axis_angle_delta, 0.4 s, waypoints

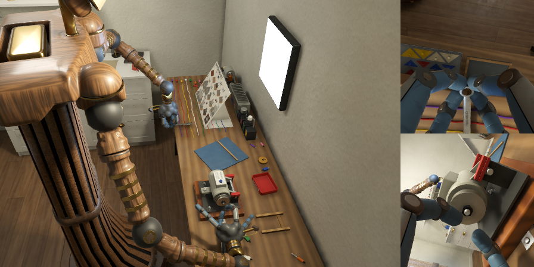R 529 -342 927, 19 98 1, -41 9 -91, 25, tips 0 -22 163, 146 0 157, 0 23 163, -146 0 158. L 473 433 855, 2 0 -100, -69 73 -1, 13, tips 0 14 176, 15 0 174, 2 -19 178, -18 1 178. Base. Camera 76 -1170 2166, 27 72 -64, 94 -34 2

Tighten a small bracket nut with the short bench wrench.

right position: -0.1 0.0 0.0; gripper: 2.5; thumb: 0.0 -0.1 0.0; index: 0.0 0.0 0.0; middle: 0.0 0.0 0.0; ring: 0.1 0.0 0.0
left position: -0.5 -2.9 1.9; rotation: -0.14 -0.81 -0.56 6.6; gripper: 0.0; thumb: 0.0 -2.3 -1.6; index: -2.7 -0.1 -1.9; middle: -0.8 3.9 -3.0; ring: 3.8 -0.5 -2.9
base: 0.0 0.0 0.0
